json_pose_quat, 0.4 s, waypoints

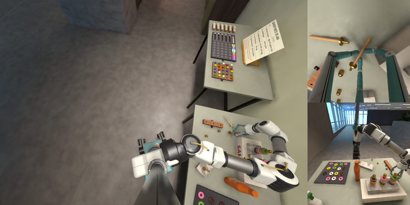R -3 -780 33, 1 6 -100, -96 27 0, 18, tips 0 -4 198, 16 14 200, -16 15 200. Base. Camera 124 -30 1039, 35 -10 -93, -29 -96 -1
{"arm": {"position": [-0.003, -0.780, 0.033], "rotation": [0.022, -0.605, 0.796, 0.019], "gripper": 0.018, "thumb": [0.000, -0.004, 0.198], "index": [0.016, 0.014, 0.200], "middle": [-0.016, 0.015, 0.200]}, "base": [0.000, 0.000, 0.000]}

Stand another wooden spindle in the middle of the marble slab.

{"arm": {"position": [-0.027, -0.716, 0.146], "rotation": [-0.097, -0.452, 0.877, 0.129], "gripper": 0.003, "thumb": [0.000, 0.004, 0.195], "index": [0.016, 0.009, 0.199], "middle": [-0.015, 0.009, 0.199]}}
